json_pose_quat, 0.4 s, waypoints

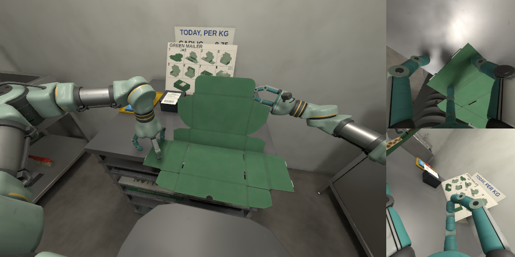R 668 -112 1020, 41 91 2, 88 -40 27, 72, tips 0 -114 125, 7 4 146, -8 4 147. L 445 245 867, -1 0 -100, 95 -31 -1, 88, tips 0 52 147, 46 -27 147, -43 -25 146. Base. Head 11 41. Camera 106 16 1303, 73 15 -66, 20 -98 0
{"right": {"position": [0.668, -0.112, 1.020], "rotation": [0.303, -0.529, -0.459, -0.646], "gripper": 0.072, "thumb": [0.000, -0.114, 0.125], "index": [0.007, 0.004, 0.146], "middle": [-0.008, 0.004, 0.147]}, "left": {"position": [0.445, 0.245, 0.867], "rotation": [0.002, -0.808, -0.589, 0.004], "gripper": 0.088, "thumb": [0.000, 0.052, 0.147], "index": [0.046, -0.027, 0.147], "middle": [-0.043, -0.025, 0.146]}, "base": [0.000, 0.000, 0.000], "head": [0.200, 0.722]}

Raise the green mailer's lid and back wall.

{"right": {"position": [0.577, -0.094, 1.026], "rotation": [0.281, -0.427, -0.549, -0.661], "thumb": [0.000, -0.116, 0.123], "index": [0.007, 0.004, 0.147], "middle": [-0.007, 0.004, 0.146]}, "left": {"position": [0.442, 0.245, 0.853], "rotation": [0.015, -0.807, -0.590, -0.007], "gripper": 0.103, "thumb": [0.000, 0.056, 0.147], "index": [0.046, -0.026, 0.147], "middle": [-0.060, -0.034, 0.148]}}
